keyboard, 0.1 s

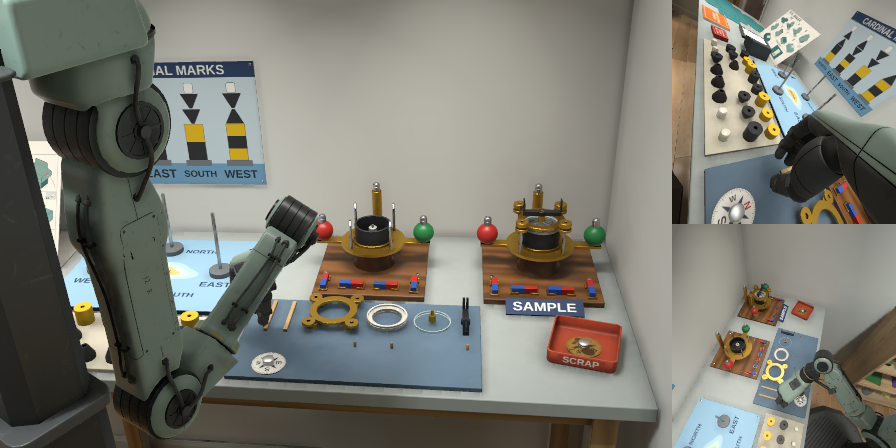R -195 793 1196, -1 100 1, -59 -1 81, 24, tips 19 34 149, 31 77 150, 8 77 150, -13 48 80. Base. Camera 878, -3 46 89, 100 6 0

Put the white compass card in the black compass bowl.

> d4 s9
